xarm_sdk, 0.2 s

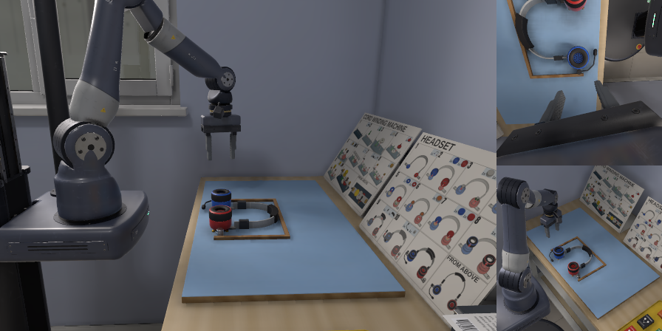R 374 216 169, 0 0 -100, -97 -24 0, 60. Base. Camera 396 -834 409, 6 97 -25, 100 -6 1
arm.set_servo_cartesian([374.0, 215.9, 169.3, 179.9, -0.2, -75.9])
arm.set_gripper_position(460)
base.move(0.0, 0.0, 0.0)

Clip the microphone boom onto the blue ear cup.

finish()
